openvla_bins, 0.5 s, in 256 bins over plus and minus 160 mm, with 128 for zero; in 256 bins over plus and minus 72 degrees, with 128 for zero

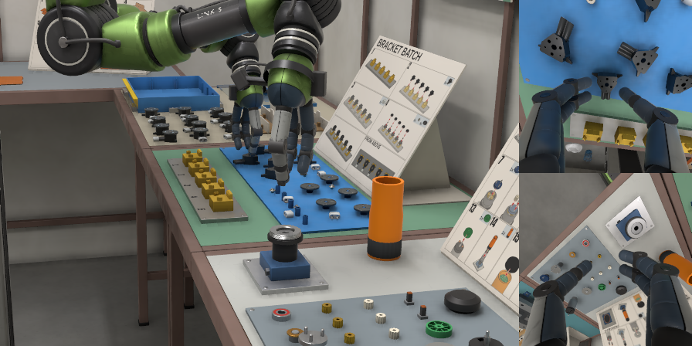R 40 -7 1163, -2 96 28, 32 -26 91, 38, tips 0 -28 145, 12 27 147, -12 27 147. L -25 -60 1867, -2 96 29, 35 27 -90, 39, tips 0 28 145, 12 -27 147, -12 -27 146. Base. Camera 1311, 2 -96 -28

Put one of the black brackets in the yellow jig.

128 128 128 128 128 128 78 128 128 128 128 128 128 128 128 128 129 139 132 128 127 128 78 128 128 128 128 128 128 128 128 128 128 128 128
